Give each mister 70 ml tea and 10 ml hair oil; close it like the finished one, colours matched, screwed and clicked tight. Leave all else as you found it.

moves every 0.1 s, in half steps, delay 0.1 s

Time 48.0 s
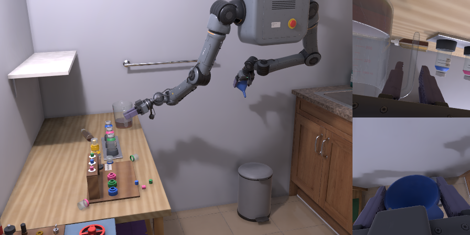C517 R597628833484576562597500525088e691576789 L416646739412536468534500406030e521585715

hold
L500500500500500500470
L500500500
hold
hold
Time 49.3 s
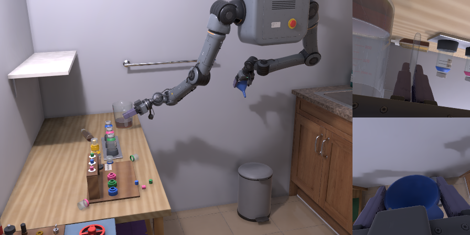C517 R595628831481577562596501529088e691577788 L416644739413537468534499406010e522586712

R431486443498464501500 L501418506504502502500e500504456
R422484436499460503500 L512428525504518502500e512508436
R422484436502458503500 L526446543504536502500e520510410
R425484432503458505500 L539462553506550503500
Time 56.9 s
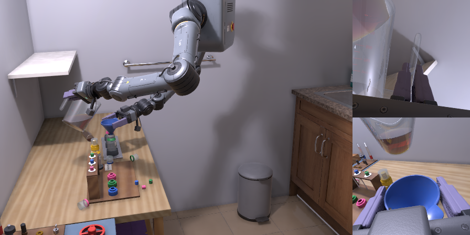C517 R410629656424516437436500577088e512586749 L376584621412523541455434440010e498552548

hold
hold
hold
R503506501502500499506
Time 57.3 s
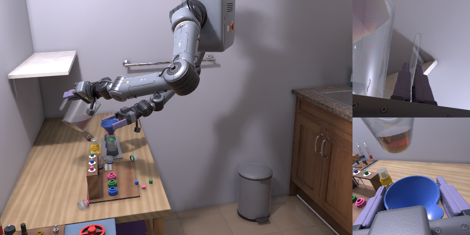C517 R409629656424516437436500577088e511585748 L376584621412523541455434440010e498552548

hold
hold
R501504502
hold
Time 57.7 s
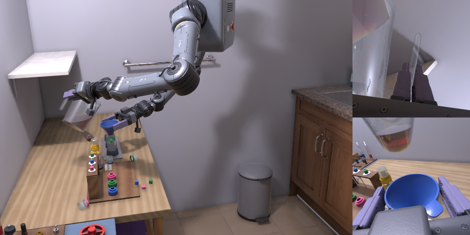C517 R410630656424517437436499577094e512586749 L376584621412523541455434440010e498552548

hold
hold
hold
R508498507
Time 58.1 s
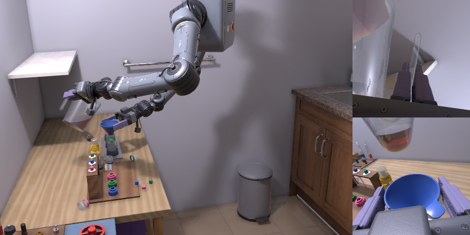C517 R410630656424517437436499577094e512586749 L376584621412523541455434440010e498552548

R525494520
R540494535 L504504507499500503500
R549496541 L514512517496500505500
R545518539502500496500 L522520527491500508500
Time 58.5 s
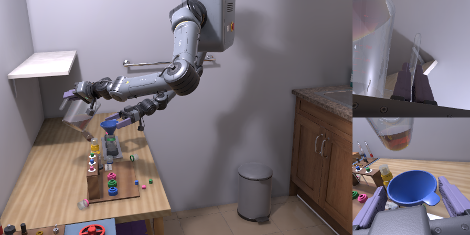C517 R416628662424517437436499577094e519586757 L377585622411523540456432441010e499554549

R532554528509500488500 L527524531488500511500
R518570515512500484500e498498504 L522528527490500510500
R509564508510500485500 L516528521492500507500
R504542507507500492500 L511526515494500506500
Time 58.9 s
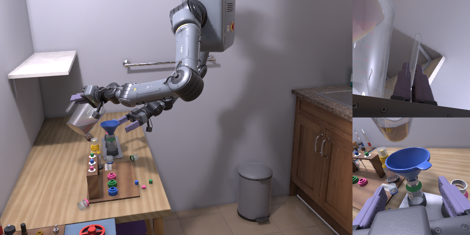C517 R423640667426527439436500577094e520586759 L382591628410520538461424447010e502561554

R504518502 L508524509496500505500
R502504499 L505518504498502504500
L501508502
L500500500500500500500
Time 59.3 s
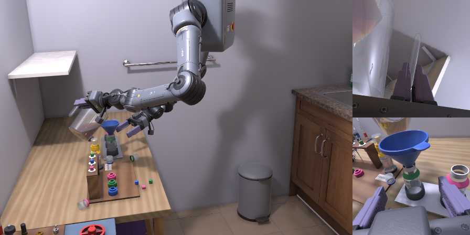C517 R423644668427531439436500577094e520586759 L383596629409517538464421450010e503563557

hold
hold
hold
hold
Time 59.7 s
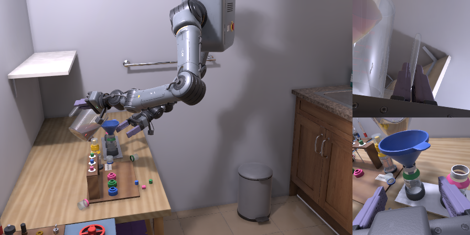C517 R423644668427531439436500577094e520586759 L384596629409518538464421450010e503563557

hold
hold
hold
hold
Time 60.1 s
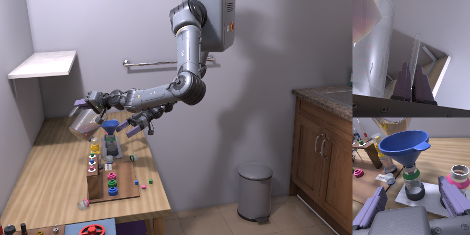C517 R423644668427531439436500577094e520586759 L384596629409518538464421450010e503563557

hold
hold
hold
hold
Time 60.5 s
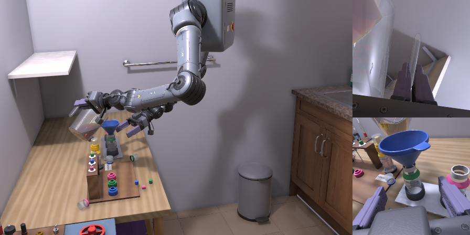C517 R423644668427531439436500577094e520586759 L384596629409518538464421450010e503563557

hold
hold
hold
hold
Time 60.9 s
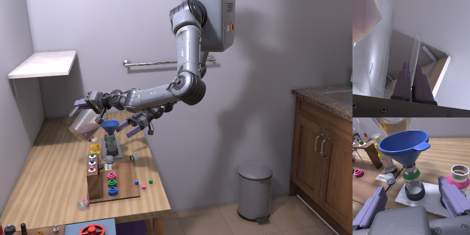C517 R423644668427531439436500577094e520586759 L384596629409518538464421450010e503563557

hold
hold
hold
hold
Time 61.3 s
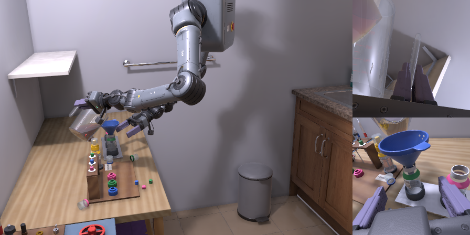C517 R423644668427531439436500577094e520586759 L384596629409518538464421450010e503563557

hold
hold
hold
hold
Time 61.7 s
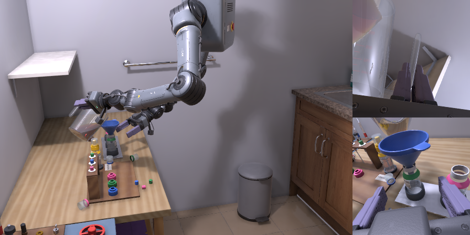C517 R423644668427531439436500577094e520586759 L384596629409518538464421450010e503563557

hold
hold
hold
hold
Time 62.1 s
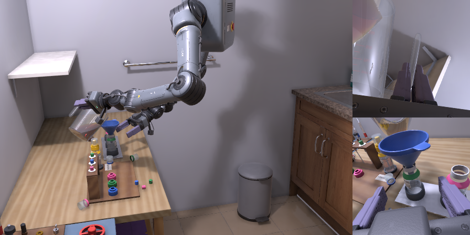C517 R423644668427531439436500577094e520586759 L384596629409518538464421450010e503563557

hold
hold
hold
hold
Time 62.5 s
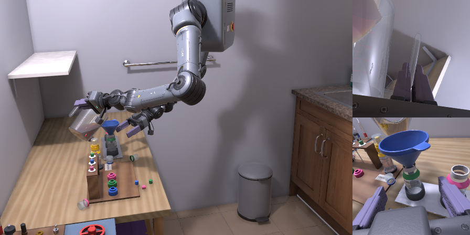C517 R423644668427531439436500577094e520586759 L384596629409518538464421450010e503563557

hold
hold
hold
hold
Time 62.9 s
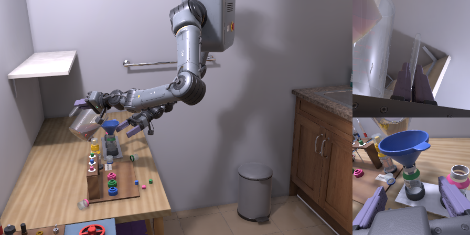C517 R423644668427531439436500577094e520586759 L384596629409518538464421450010e503563557

hold
hold
hold
hold
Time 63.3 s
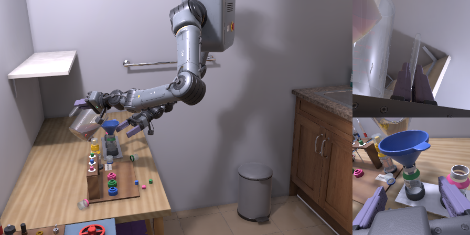C517 R423644668427531439436500577094e520586759 L384596629409518538464421450010e503563557

hold
hold
hold
hold
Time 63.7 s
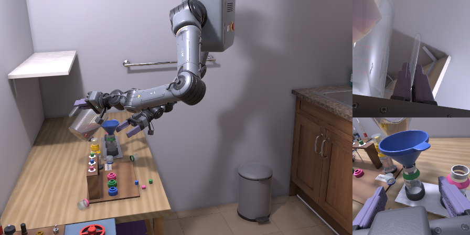C517 R423644668427531439436500577094e520586759 L384596629409518538464421450010e503563557

hold
hold
hold
hold
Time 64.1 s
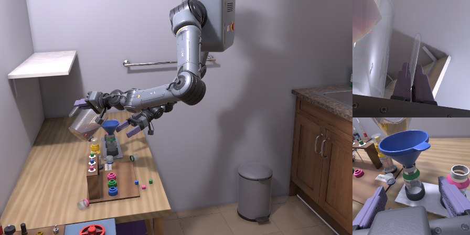C517 R423644668427531439436500577094e520586759 L384596629409518538464421450010e503563557

hold
hold
hold
hold
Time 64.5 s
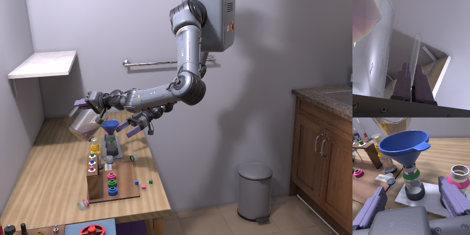C517 R423644668427531439436500577094e520586759 L384596629409518538464421450010e503563557

hold
hold
L501498502499500503500
L502498503498500504500
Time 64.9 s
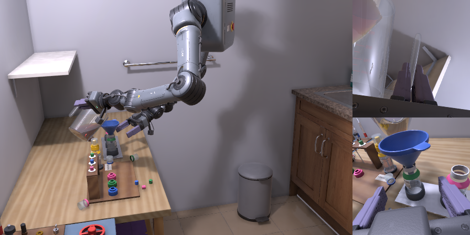C517 R423644668427531439436500577094e520586759 L384596629409518538464421450010e503564557

L503498505496500505500
L505496504494500506500
L506494506494500506500
L506492506496500505500
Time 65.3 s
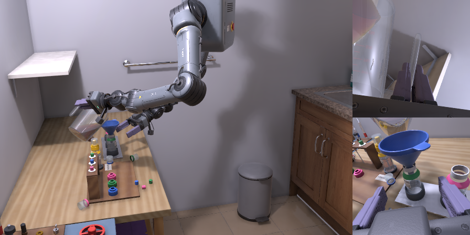C517 R423644668427531439436500577094e520586759 L385595630408516537467418454010e504564558

L503492505498500504500e496498498
L502494503498500504500
L501494502
L501494502498500501500
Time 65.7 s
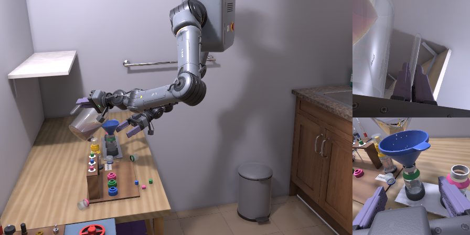C517 R423644668427531439436500577094e520586759 L385594632408514536469416456010e504564557

hold
hold
hold
hold
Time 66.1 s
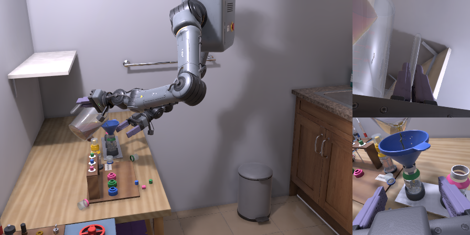C517 R423644668427531439436500577094e520586759 L386594632408515536470415457010e504564557

hold
hold
hold
hold
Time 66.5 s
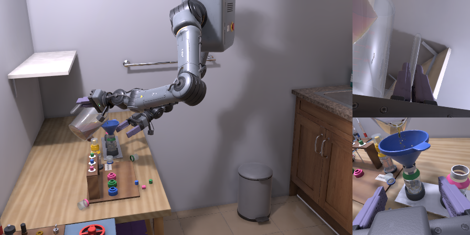C517 R423644668427531439436500577094e520586759 L386594632408515536470415457010e504564557

hold
hold
hold
L501496502499500503500
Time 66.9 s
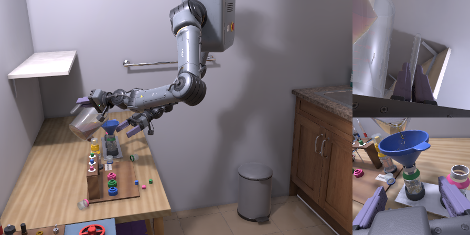C517 R423644668427531439436500577094e520586759 L386594632408515536470415457010e504564557

hold
L501496502498500501500
L501496502
hold
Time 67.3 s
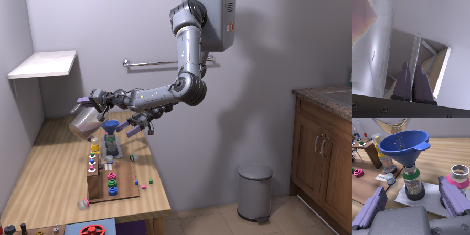C517 R423644668427531439436500577094e520586759 L386594632408514536471414458010e504564557

L500498500501500502500
hold
hold
hold
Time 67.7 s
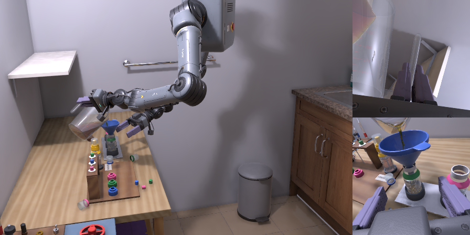C517 R423644668427531439436500577094e520586759 L386593632408513536471414458010e504565558

hold
hold
hold
hold
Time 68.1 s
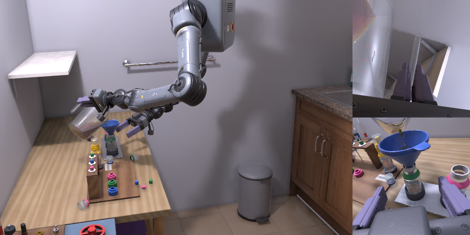C517 R423644668427531439436500577094e520586759 L386593632408513536471414458010e504565558

hold
L500496500
L501496502
L501496502498500501500
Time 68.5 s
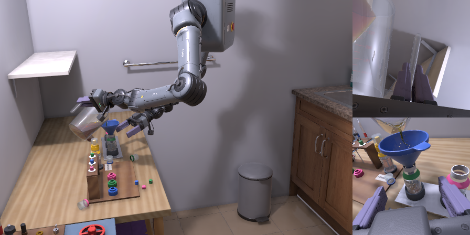C517 R423644668427531439436500577094e520586759 L386593632408513536471414458010e504565557

hold
hold
hold
hold
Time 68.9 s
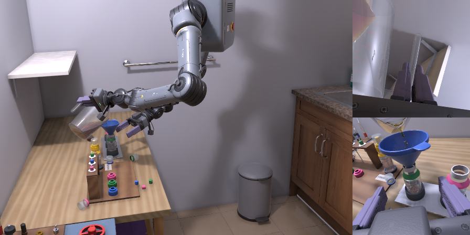C517 R423644668427531439436500577094e520586759 L386593632408514536471413459010e504565557

hold
hold
hold
hold
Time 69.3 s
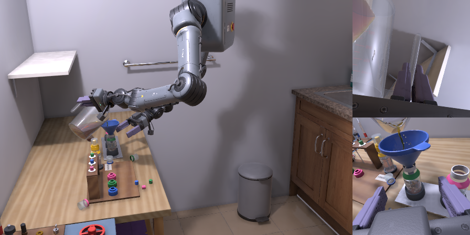C517 R423644668427531439436500577094e520586759 L386593632408514536471413459010e504565557

hold
hold
hold
L500496500
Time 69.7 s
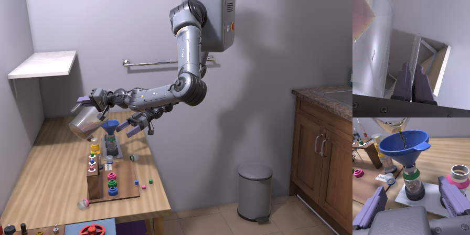C517 R423644668427531439436500577094e520586759 L386593632408514536471413459010e504565557

hold
hold
hold
hold
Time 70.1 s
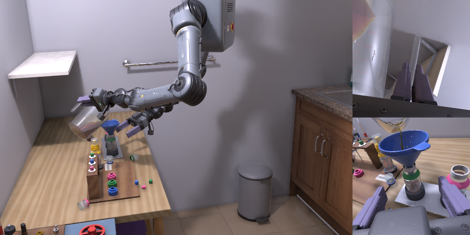C517 R423644668427531439436500577094e520586759 L386593632408514536471413459009e504564557

hold
hold
hold
hold
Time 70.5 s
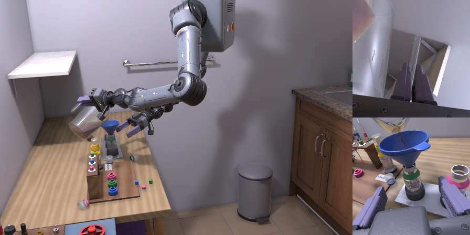C517 R423644668427531439436500577094e520586759 L386593632408514536471413459009e504564557

L499498503499500503500
hold
hold
hold
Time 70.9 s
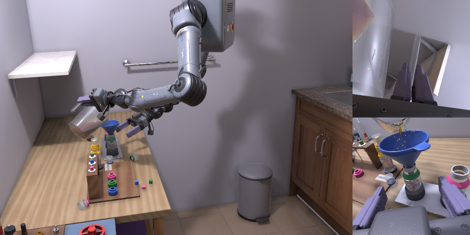C517 R423644668427531439436500577094e520586759 L386593633408513536472413459009e504565558

hold
hold
hold
hold
